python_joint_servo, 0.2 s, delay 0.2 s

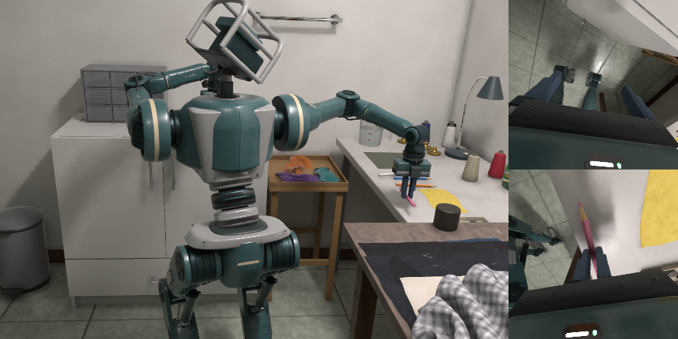R joints 98 59 91 106 89 82 34, -86 -603 810, 1 -1 -100, -32 -95 0, 12. L joints 100 1 -79 82 -81 102 -97, 410 -72 960, 0 0 -100, 0 -100 0, 110. Torso joints 268. Base. Camera -1259 385 1416, 88 -33 -35, -34 -94 4
right.servo_j([1.702, 1.022, 1.593, 1.854, 1.550, 1.426, 0.589])
right.gripper.move(0.012)
left.servo_j([1.746, 0.020, -1.379, 1.435, -1.420, 1.785, -1.693])
left.gripper.move(0.110)
torso.move(0.268)
base.move(0.000, 0.000, 0.000)

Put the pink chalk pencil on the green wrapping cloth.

right.servo_j([1.669, 0.973, 1.419, 1.892, 1.503, 1.624, 0.592])
right.gripper.move(0.009)
left.servo_j([1.740, 0.021, -1.383, 1.440, -1.424, 1.780, -1.691])
torso.move(0.271)
